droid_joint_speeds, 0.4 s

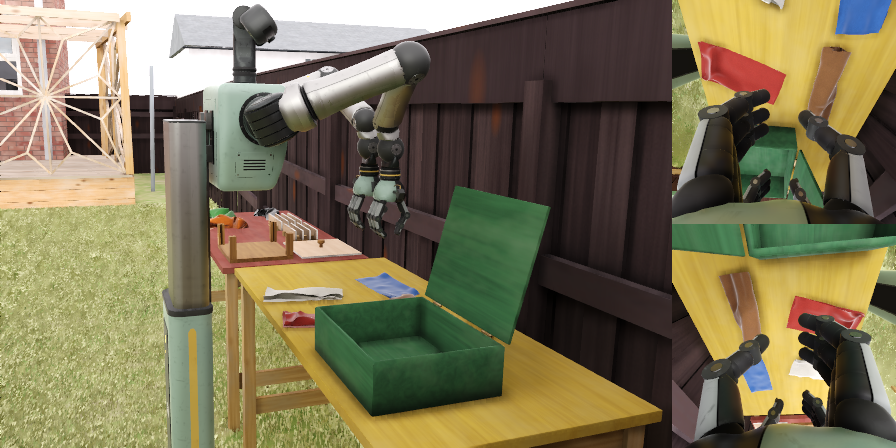R joints 117 21 -124 118 -58 12 2, 450 -95 295, 1 0 -100, -100 0 -1, 33, tips 0 -27 145, 23 25 147, 0 25 147, -23 25 146. L joints 113 16 -118 114 -62 12 6, 445 51 292, -1 0 -100, 100 1 -1, 33, tips 0 26 145, 23 -24 147, 0 -25 147, -23 -25 147. Torso joints 913. Base. Camera -297 -1720 634, 33 93 -18, 94 -34 1

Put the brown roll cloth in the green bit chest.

[0.01, -0.01, 0.00, -0.01, 0.00, 0.02, 0.00, 0.73, 0.000, 0.000, 0.000, 0.000, 0.000, 0.000, 0.000, 0.000, 0.000, 0.000, 0.000, 0.000, 0.01, 0.01, 0.00, 0.00, 0.00, 0.01, -0.01, 0.74, 0.000, 0.000, 0.000, 0.000, 0.000, 0.000, 0.000, 0.000, 0.000, 0.000, 0.000, 0.000, -0.022, 0.000, 0.000, 0.000]
